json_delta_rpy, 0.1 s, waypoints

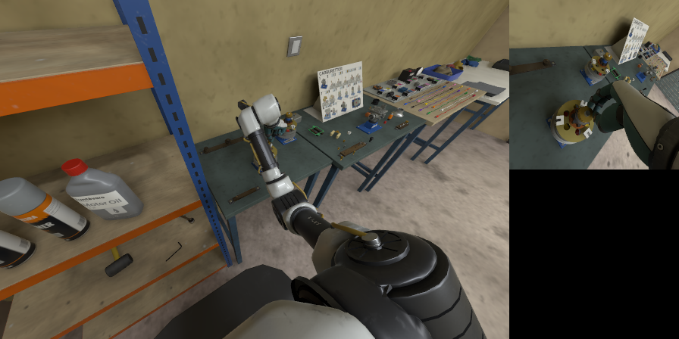R 539 -416 163, 6 3 -100, 49 -87 0, 0, tips 6 46 119, 25 62 126, 7 57 123, -10 42 58, -21 41 53. Base. Head -31 46. Camera 73 -51 611, 57 -36 -74, -52 -85 1

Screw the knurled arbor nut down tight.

{"arm": {"position": {"x": 0.5, "y": 1.8, "z": 5.5}, "rotation": {"roll": 0.5, "pitch": -0.1, "yaw": 1.0}, "grip": 0.50, "thumb": {"thumb_x": 7.7, "thumb_y": -35.0, "thumb_z": 5.1}, "index": {"index_x": -1.6, "index_y": 15.5, "index_z": -0.9}, "middle": {"middle_x": 0.0, "middle_y": 19.0, "middle_z": 2.0}, "ring": {"ring_x": 0.0, "ring_y": -2.0, "ring_z": 7.0}, "little": {"little_x": 0.5, "little_y": -0.9, "little_z": 3.5}}, "base": {"forward": 0.1, "left": 0.2, "turn_left": 0.1}, "head": {"pan": 0.6, "tilt": 0.2}}
